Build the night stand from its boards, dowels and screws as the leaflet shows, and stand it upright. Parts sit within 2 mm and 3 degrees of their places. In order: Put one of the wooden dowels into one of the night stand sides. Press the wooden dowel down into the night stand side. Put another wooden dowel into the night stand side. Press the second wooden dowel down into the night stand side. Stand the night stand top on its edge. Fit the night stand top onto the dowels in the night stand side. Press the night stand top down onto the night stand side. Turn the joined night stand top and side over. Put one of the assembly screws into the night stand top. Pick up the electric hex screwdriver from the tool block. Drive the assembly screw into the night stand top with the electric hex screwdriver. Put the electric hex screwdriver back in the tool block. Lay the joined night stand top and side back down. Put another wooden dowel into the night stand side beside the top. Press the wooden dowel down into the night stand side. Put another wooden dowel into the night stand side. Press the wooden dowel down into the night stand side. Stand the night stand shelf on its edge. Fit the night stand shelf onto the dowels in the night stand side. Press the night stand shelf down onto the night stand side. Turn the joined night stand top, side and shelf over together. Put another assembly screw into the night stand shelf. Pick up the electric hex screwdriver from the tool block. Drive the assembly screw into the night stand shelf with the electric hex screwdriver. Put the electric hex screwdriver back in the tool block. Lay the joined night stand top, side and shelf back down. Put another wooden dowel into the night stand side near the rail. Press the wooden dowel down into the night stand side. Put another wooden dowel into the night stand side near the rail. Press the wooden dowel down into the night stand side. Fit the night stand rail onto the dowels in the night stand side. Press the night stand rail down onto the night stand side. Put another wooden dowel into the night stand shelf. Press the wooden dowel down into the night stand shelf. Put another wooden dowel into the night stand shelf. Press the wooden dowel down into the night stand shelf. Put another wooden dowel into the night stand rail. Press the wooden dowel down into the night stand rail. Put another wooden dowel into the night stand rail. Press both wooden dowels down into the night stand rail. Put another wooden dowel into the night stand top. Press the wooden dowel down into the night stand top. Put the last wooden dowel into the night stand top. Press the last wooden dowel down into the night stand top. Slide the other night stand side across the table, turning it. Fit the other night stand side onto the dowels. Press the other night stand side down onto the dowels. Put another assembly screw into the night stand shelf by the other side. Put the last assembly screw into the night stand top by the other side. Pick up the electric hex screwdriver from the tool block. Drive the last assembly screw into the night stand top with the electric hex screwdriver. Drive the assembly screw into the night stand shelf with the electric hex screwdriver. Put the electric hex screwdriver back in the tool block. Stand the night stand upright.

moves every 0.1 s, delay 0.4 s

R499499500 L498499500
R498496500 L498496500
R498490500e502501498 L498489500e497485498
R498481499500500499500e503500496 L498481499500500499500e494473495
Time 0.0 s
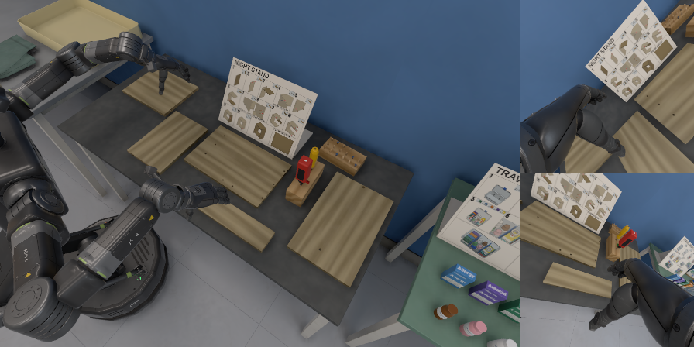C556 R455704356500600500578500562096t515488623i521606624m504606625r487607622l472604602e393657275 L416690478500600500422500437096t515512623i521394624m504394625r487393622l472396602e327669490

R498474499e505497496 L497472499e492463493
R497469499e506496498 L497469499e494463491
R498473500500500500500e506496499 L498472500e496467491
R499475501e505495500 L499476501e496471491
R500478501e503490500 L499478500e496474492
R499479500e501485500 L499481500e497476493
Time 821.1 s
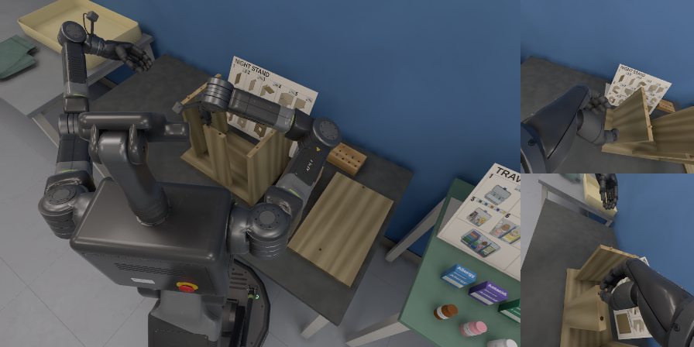C556 R455677418496600503460496592000t516541624i523555625m506555624r490542557l478541552e539661385 L395666474572558463473475407045t515483624i521423626m504424625r487423622l472421609e361668401

hold
hold
hold
hold
Rt500503499i500499500m500499500r500500501
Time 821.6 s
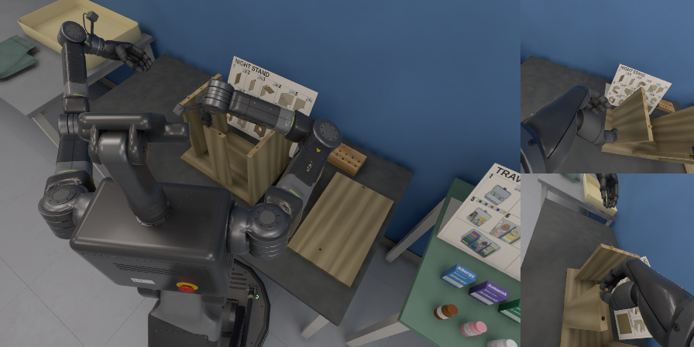C556 R455678418496600503460496592000t516540624i523554625m506554624r490542557l478541552e539662385 L395666474572558463473475407045t515483624i521423626m504424625r487423622l472421609e361668401

Rt500498500i500502501m500503501r500499504l501498502
Rt499493500i501506500m500507501l500499503
Rt499491501i500507500m500508501r500499507l500498506
Ri500506500
Rr500499503l501499504
Rr500500502
Rr500500501
hold
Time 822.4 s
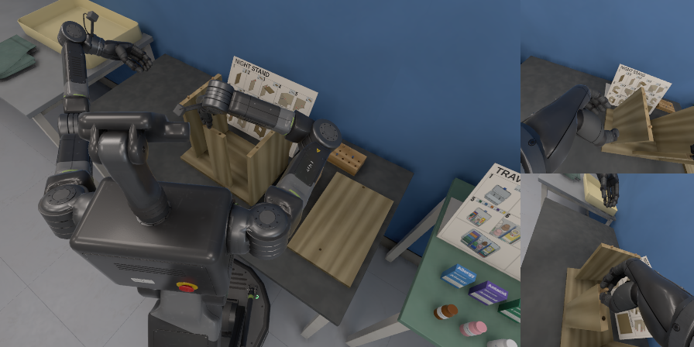C556 R455679418496600503460496592010t515535624i524559625m506560625r490541562l478540556e539662384 L395666474572558463473475407045t515483624i521423626m504424625r487423622l472421609e361668401

hold
R500494499500500499500
R501489498499500498500
R503485498498500497500
R506486497498500497500
R508491495
R511500493
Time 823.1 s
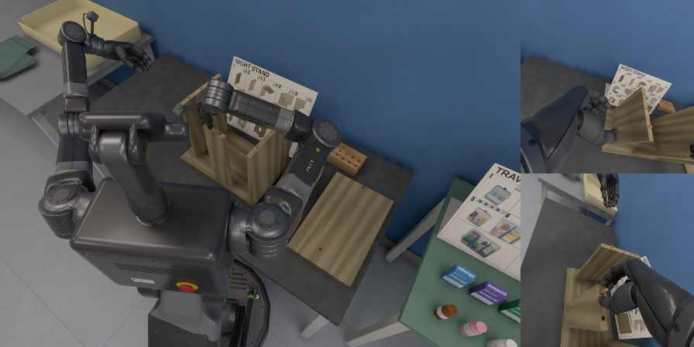C556 R455678418497600503460496592017t515531625i523563625m506563625r490540566l479539560e539662385 L395666474572558463473475407045t515483624i521423626m504424625r487423622l472421609e361668401

R509507494
R505510497
R502513498i500498500
R502516498i500497500
R503521497
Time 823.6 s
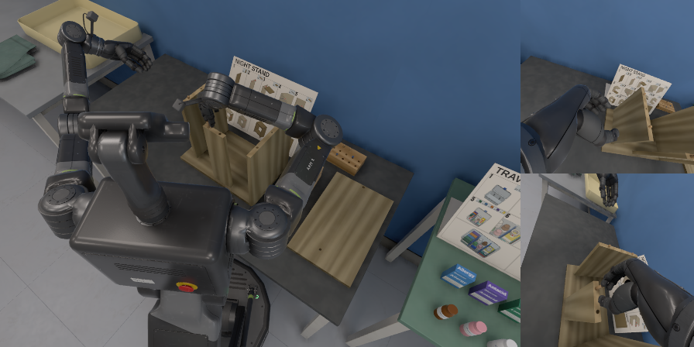C556 R458675416500600501460499592017t515531625i523563625m506563625r490540566l479539560e539659385 L395666474572558463473475407045t515483624i521423626m504424625r487423622l472421609e361668401

R503526497
R503527496
R504527496
R504525495
R504524496
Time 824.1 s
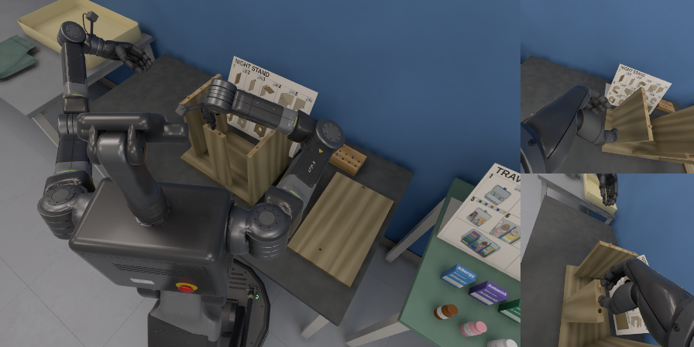C556 R458678417498600503460496592017t515531625i524563625m506563625r490540566l479539560e541661384 L394666474572558463473475407045t515483624i521423626m504424625r487423622l472421609e361668401

Ri500500502
hold
hold
hold
Ri500501502
hold
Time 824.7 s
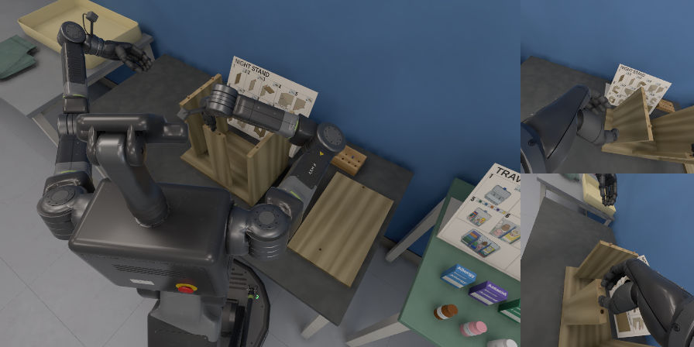C556 R458679417496600505460494592016t515531625i524561624m506563625r490540566l479539560e542664383 L394666474572558463473475407045t515483624i521423626m504424625r487423622l472421609e361668401

hold
Ri500502502
hold
R504521496t500499500i500504502m500501500e499502500
R503516496
R503509497i500504502
R502499499
R506492501496500496500i500503501
R515486504498500496500
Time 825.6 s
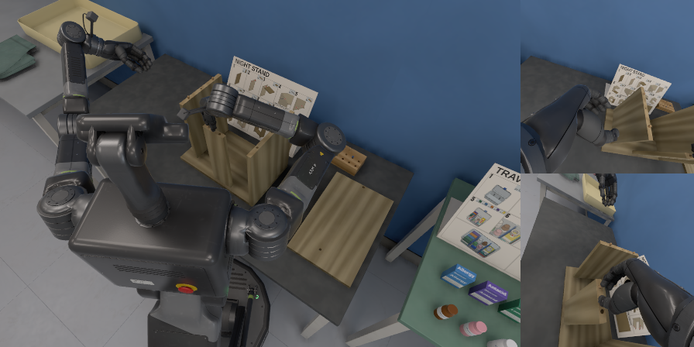C556 R458679417496600505460494592016t515531625i524562625m506563625r490540566l479539560e542663383 L395666474572558463473475407045t515483624i521423626m504424625r487423622l472421609e361668401

R529486508498499495500i500500499
R545495514498497494500i500498499
R555503521497496493500i500498499
R558506526497496493500
R555505530496496494500
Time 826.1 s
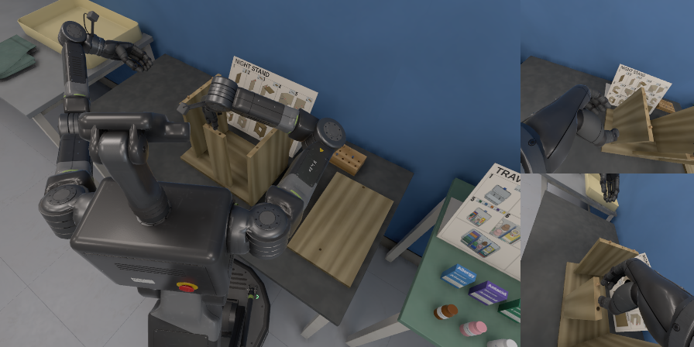C556 R460677417501600500460500592020t515530625i524566627m506564625r490540566l479539560e542660383 L395666475572558463473475407045t515483624i521423626m504424625r487423622l472421609e361668401

R553504533496496494500
R552502536496495496500
R551502537497495497500
R551504537497494499500
R551508535498493501500
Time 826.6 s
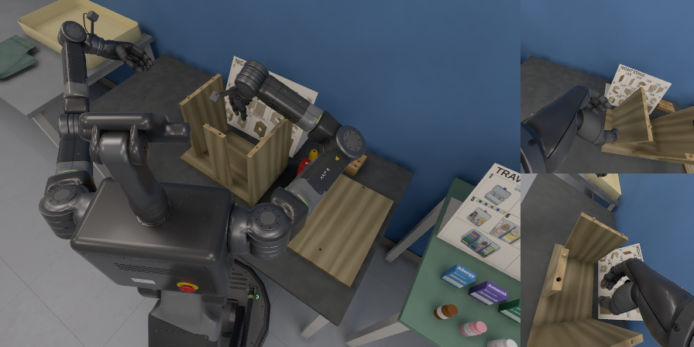C556 R484677427511599495455509589019t515530625i523563626m506564625r490540566l479539560e553659375 L395666474572558463473475407045t515483624i521423626m504424625r487423622l472421609e361668401

R553514530499493504500e506504494
R554522521501495506500e512509487
R554530511502496507500
R551537501503497507500
R549541496504498506500
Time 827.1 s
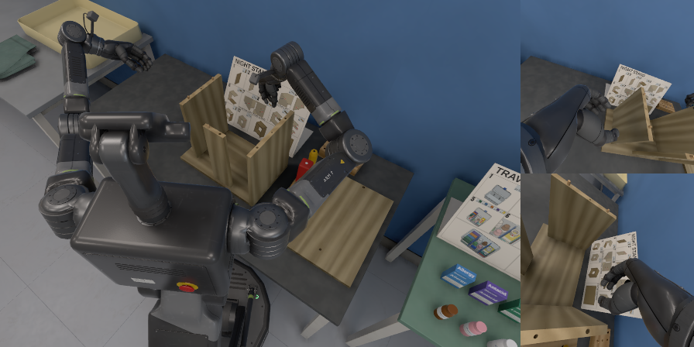C556 R509679445515598490447516583018t515530625i523563626m506564625r490540566l479539560e556659372 L395666474572558463473475407045t515483624i521423626m504424625r487423622l472421609e361668401

R546543493504500505500
R544545493504501504500
R542546492503501503500
R541547493503501502500
R540548494502502502500
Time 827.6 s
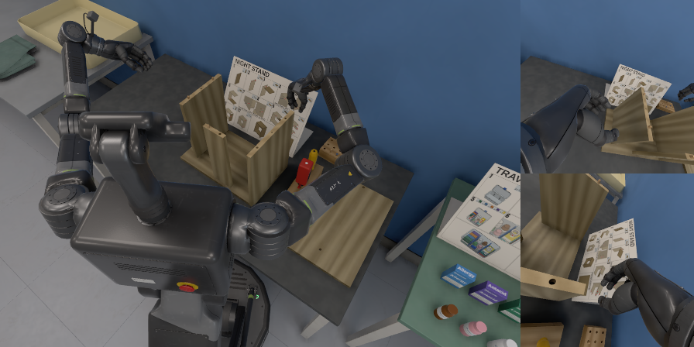C556 R534694450505600493441508580019t515530625i523563626m506564625r490540566l479539560e564667363 L395666474572558463473475407045t515483624i521423626m504424625r487423622l472421609e361668401

R539549496502502501500
R538550497502502500500
R536548499e492513505
R533546500501502499500e489511512
R528538502
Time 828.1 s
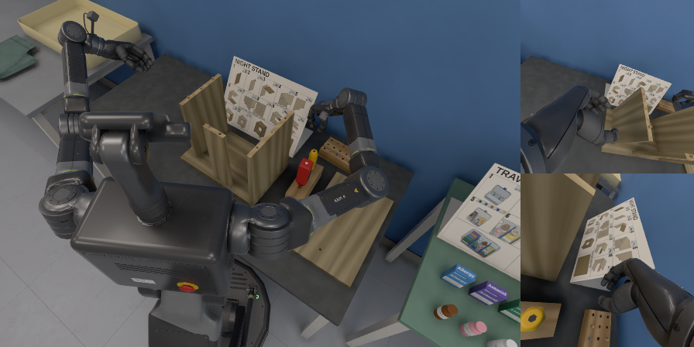C556 R554717447500600498442501581019t515530625i523563626m506564625r490540566l479539560e568676353 L395666474572558463473475407045t515483624i521423626m504424625r487423622l472421609e361668401

R519527502
R511515501500501499500
hold
R501500499
hold
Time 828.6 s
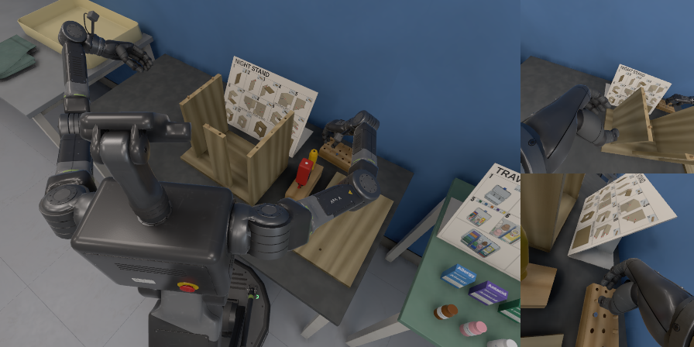C556 R571740447499600500444499583019t515530625i523563626m506564625r490540566l479539560e564682356 L395666474572558463473475407045t515483624i521423626m504424625r487423622l472421609e361668401

hold
hold
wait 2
R497498499
hold
hold
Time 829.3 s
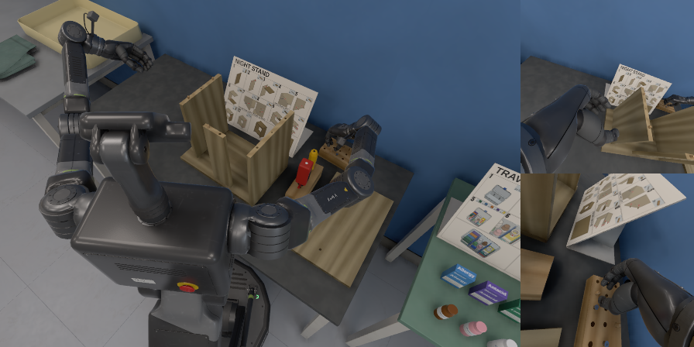C556 R574744447500600500445500583019t515530625i523563626m506564625r490540566l479539560e562683359 L395666474572558463473475407045t515483624i521423626m504424625r487423622l472421609e361668401

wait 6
R500506498t500502500i500499500
R500513497t501506498i500497499m500498499r500500499l500501499
R500516497t500502500i500498500m500498500r500499500l500501500
R499513499t500503499i500498499r500500499
R499507499t500505499i500497499m500498499r500500497l500500498
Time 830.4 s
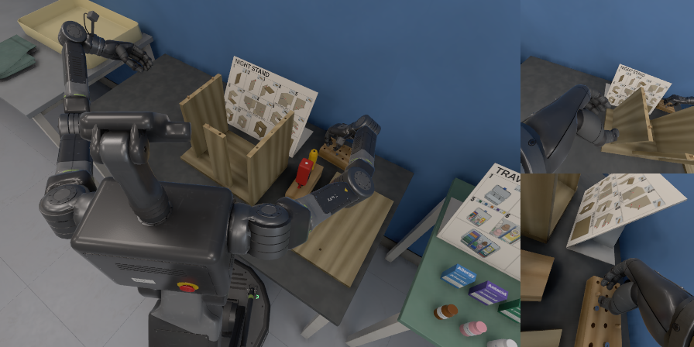C556 R574744447500600500445500583019t515530625i523563626m506564625r490540566l479539560e562683358 L395666474572558463473475407045t515483624i521423626m504424625r487423622l472421609e361668401

Rt500499500i500501500m500499500r500501500l500499500
Rt500497501r500500501
Ri500502501m500501501l500500501
hold
Rt500505500i500495500m500495500
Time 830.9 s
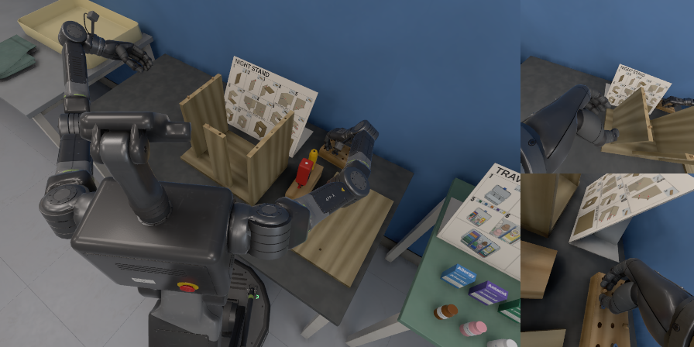C556 R574750447500600500445500583011t515535623i523560625m506561625r490540565l479540559e560685360 L395666474572558463473475407045t515483624i521423626m504424625r487423622l472421609e361668401

Rm500495500
Rt500505500i500495500m500495500
Rt500504499i500498499m500499499
Rt501507498i499496499m500497499r500500497l501500497
Rt500501500i500499500m500499500r500500501l501500500
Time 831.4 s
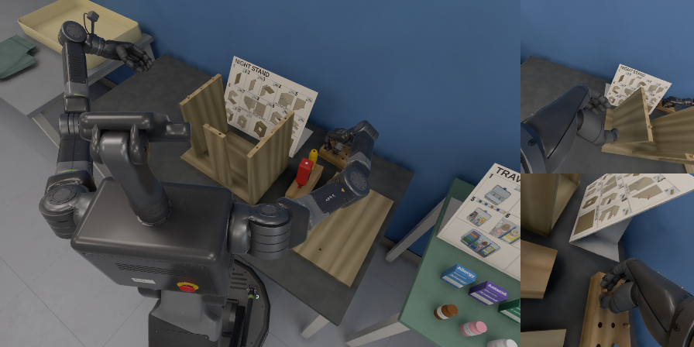C556 R574750447500600500445500583009t515535624i524559626m506559625r490540566l478539559e560685360 L395666474572558463473475407045t515483624i521423626m504424625r487423622l472421609e361668401

Rt500504499i500497500m500497500r500500499l500500499
Ri500497499m500497499r500500497l500501498
Rt500506498i499497499r500500497
Rt500504499r500500497l501501498
Rt500502500i500499500r500501498l500500498
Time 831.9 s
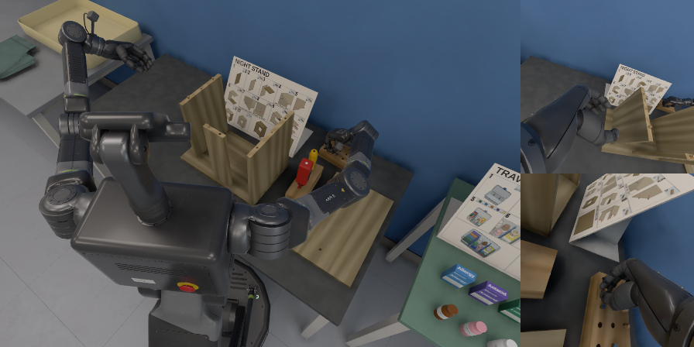C556 R574750447500600500445500583001t515539624i523556625m506556625r490540565l479539558e560685360 L395666474572558463473475407045t515483624i521423626m504424625r487423622l472421609e361668401

Rm500499500
Rt500501500
R500498499i500499500r500500501l500500501
R500494499t500500499
R499487500m500499500r500500502l501500502
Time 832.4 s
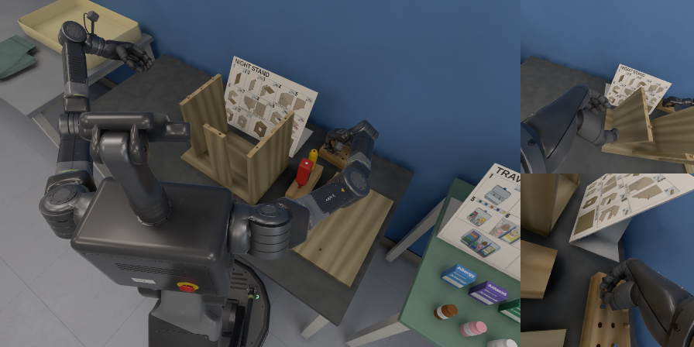C556 R574750447500600500445500583000t515540624i524555625m506554625r490541561l479540555e560685360 L395666474572558463473475407045t515483624i521423626m504424625r487423622l472421609e361668401

R499478500
R499470498t500501500r500500502l501499502
R497463495
R494457492
R487453485501500500500e523484473
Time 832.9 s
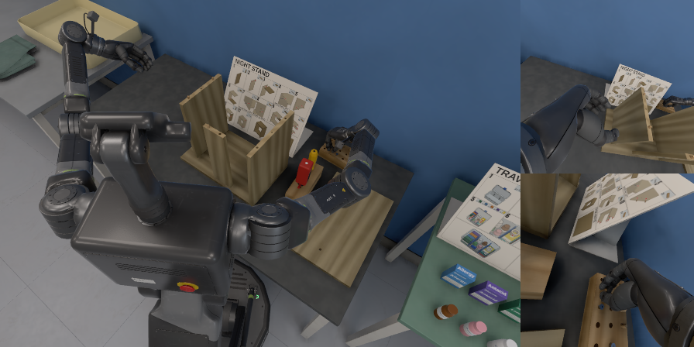C556 R574748447500600500445500583001t515539624i524554626m506555625r490541562l479540556e560685359 L395666474572558463473475407045t515483624i521423626m504424625r487423622l472421609e361668401

R480450478501501499500e526481466
R474450474501501499500
R471450475501501499500
R470451476501501499500r500500501
R469452478501501499500
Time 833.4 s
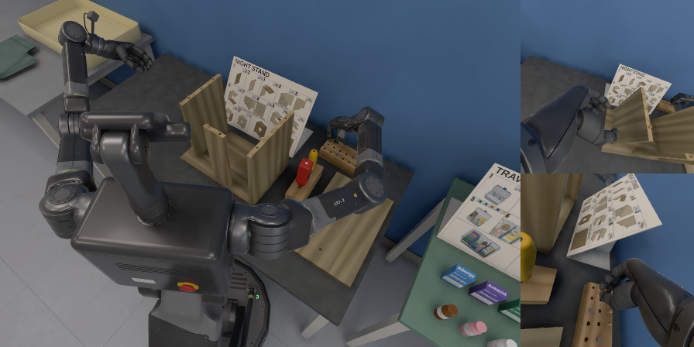C556 R571729444501600501445500583001t515539624i524554626m506554626r490541564l479539558e568679351 L395666474572558463473475407045t515483624i521423626m504424625r487423622l472421609e361668401

R466452478
R464454479501500499500
R462455480501501499500
R460455482501501499500
R458458484500502499500
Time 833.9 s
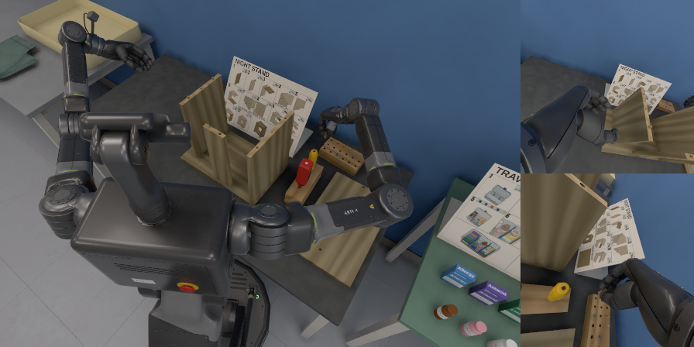C556 R557706433504600503447499585001t515539624i524554626m506554626r490541564l479539558e577670337 L395666474572558463473475407045t515483624i521423626m504424625r487423622l472421609e361668401

R455460485500501499500
R453464486500502499500e494491521
R450466487e492490525
R448470488500502500500
R445473489500502500500
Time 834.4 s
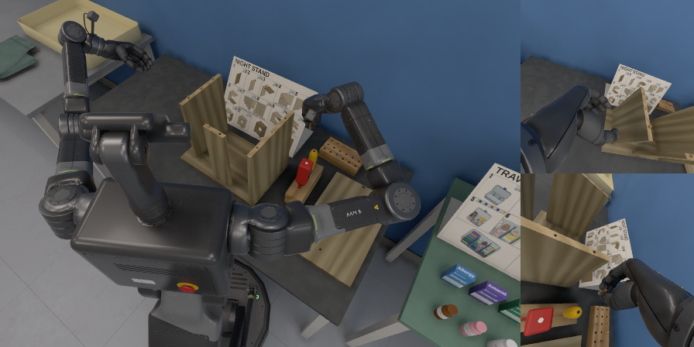C556 R539685424506600504448499586001t515539624i524554626m506554626r490541565l479539558e578665335 L395666474572558463473475407045t515483624i521423626m504424625r487423622l472421609e361668401

R444478491500502500500
R443482491500502501500
R442487491500503501500
R441491490499503502500
R440496489499503502500
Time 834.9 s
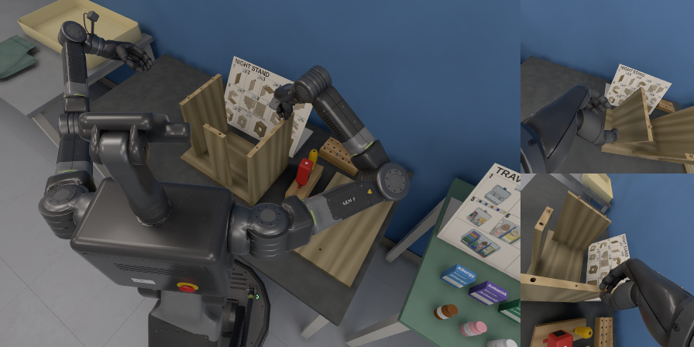C556 R514670419507600505451499587001t515539624i524554626m506554626r490541565l479539558e574661348 L395666474572558463473475407045t515483624i521423626m504424625r487423622l472421609e361668401

R441502489498503503500
R445507489498503503500
R449511488498503504500
R460513489499503503500e474501520
R471514491499503503500e482503513
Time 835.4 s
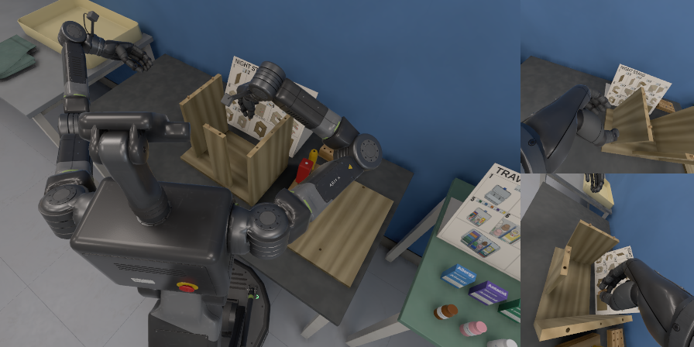C556 R486666415505600503455499590001t515539624i524554626m506554626r490541565l479539558e561657368 L395666474572558463473475407045t515483624i521423626m504424625r487423622l472421609e361668401

R485512495
R495510497
hold
R501502499
hold
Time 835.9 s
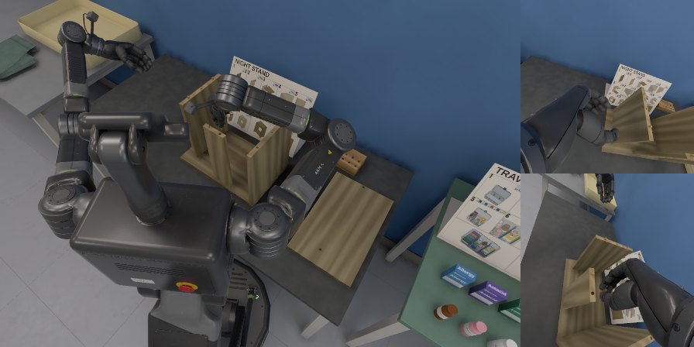C556 R465672411500600500460500592001t515539624i524554626m506554626r490541565l479539558e547657380 L395666474572558463473475407045t515483624i521423626m504424625r487423622l472421609e361668401

hold
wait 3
R502499498
R503499498
hold
hold
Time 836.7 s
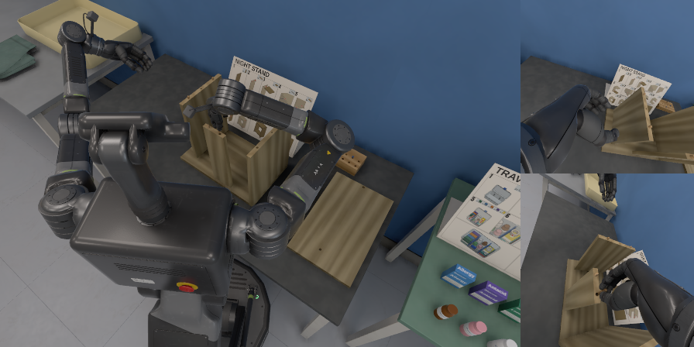C556 R464674411500600500460500592001t515539624i524554626m506554626r490541565l479539558e546659381 L395666474572558463473475407045t515483624i521423626m504424625r487423622l472421609e361668401

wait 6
R500501499
R500502499500500501500
R500504499501500502500
R501504499
R501504499501500501500
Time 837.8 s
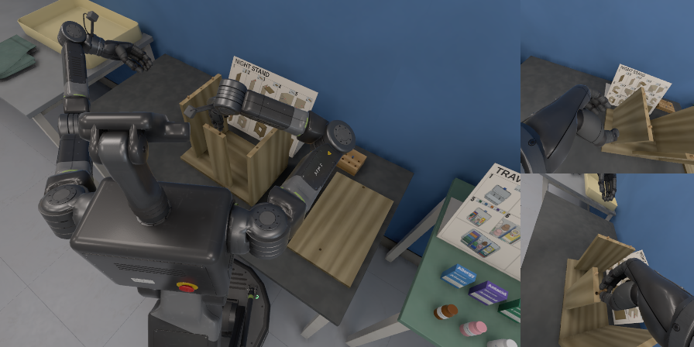C556 R465674411500600500460500592001t515539624i524554626m506554626r490541565l479539558e547659380 L395666474572558463473475407045t515483624i521423626m504424625r487423622l472421609e361668401

R501503499
R501503499
R501504499
R501504499
R500503499
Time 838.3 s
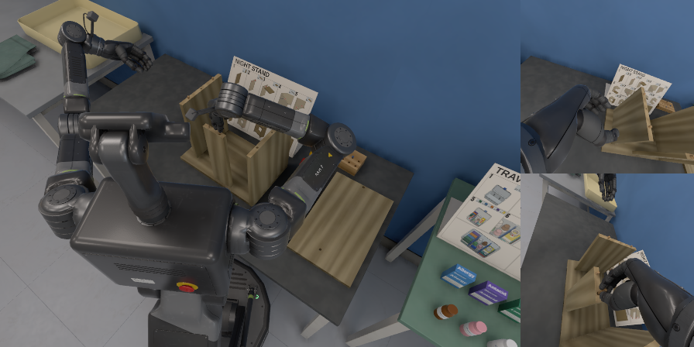C556 R465677411498600501460498592001t515539624i524554626m506554626r490541565l479539558e548661379 L395666474572558463473475407045t515483624i521423626m504424625r487423622l472421609e361668401

R500502499
hold
hold
R501499499
hold
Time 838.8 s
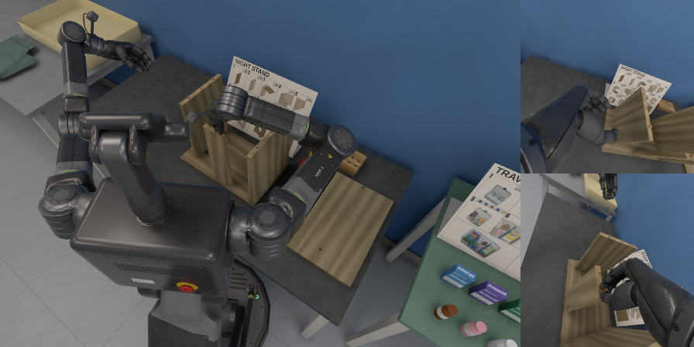C556 R465679411498600501460498592001t515539624i524554626m506554625r490541565l479539558e548662379 L395666474572558463473475407045t515483624i521423626m504424625r487423622l472421609e361668401

hold
Rt500501500
Rt499500500
Rt500499500i500501500m500501500
Rt500498500i500502500m500502500
Rt500497500i500503500m500503500
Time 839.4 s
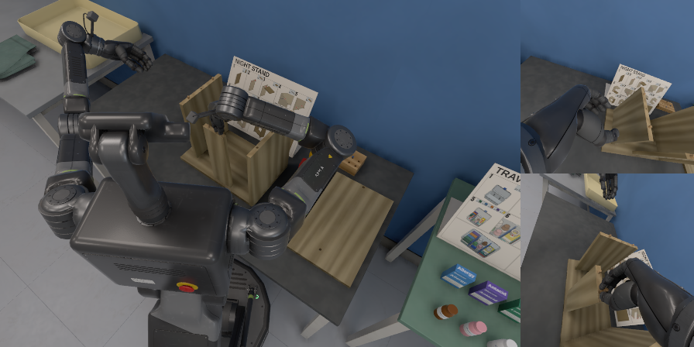C556 R465679411498600501460498592001t515538624i524554626m506554625r490541565l479539558e548662379 L395666474572558463473475407045t515483624i521423626m504424625r487423622l472421609e361668401

Rt500497500i500504500m500504500
Rt500495500i500507500m500507500l500500501
Ri500505500m500505500r500500501
Rl500500501
Rl500500501
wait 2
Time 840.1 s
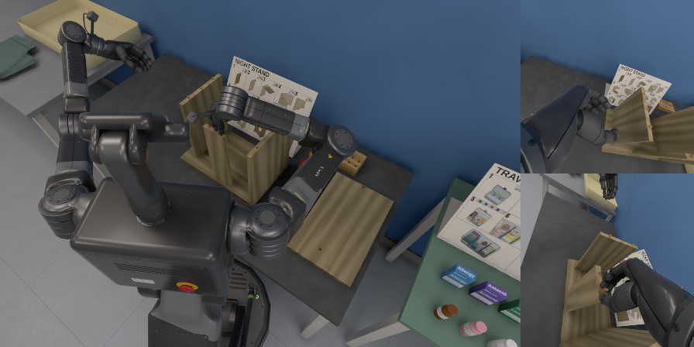C556 R465679411498600501460498592010t514534624i524559625m506559625r490541565l479539558e548662379 L395666474572558463473475407045t515483624i521423626m504424625r487423622l472421609e361668401

R501494499
R501490498500500499500
R503486497
R505486496499500498500
R509491494
R511499493
R509507493
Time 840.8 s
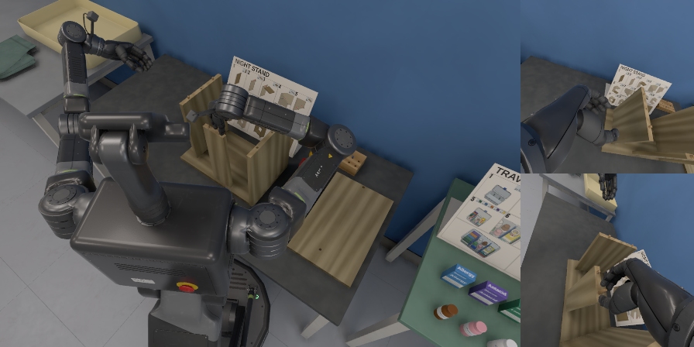C556 R465677411498600501460498592015t515532624i524562625m506562625r490541565l479539559e548661379 L395666474572558463473475407045t515483624i521423626m504424625r487423622l472421609e361668401

R505510496
R502513497
R502516498
R502521497i499498500
R503525497i499498500
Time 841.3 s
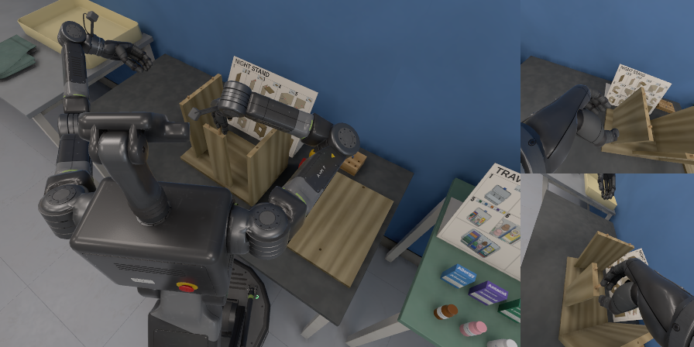C556 R468675409500600501460499592016t515532624i524564626m506562625r490541565l479539559e550659378 L395666474572558463473475407045t515483624i521423626m504424625r487423622l472421609e361668401

R503526496
R504526495
R504524495
hold
Ri500500502
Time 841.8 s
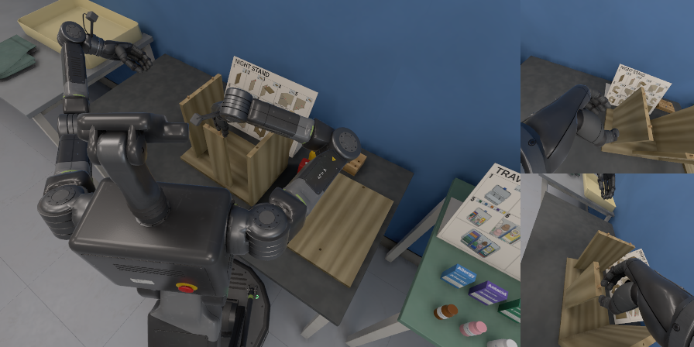C556 R468678409498600503460496592016t515531624i524562625m506562625r490541565l479539559e551662377 L394666474572558463473475407045t515483624i521423626m504424625r487423622l472421609e361668401

hold
hold
Ri500501502
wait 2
Ri501501503
hold
Ri501502502
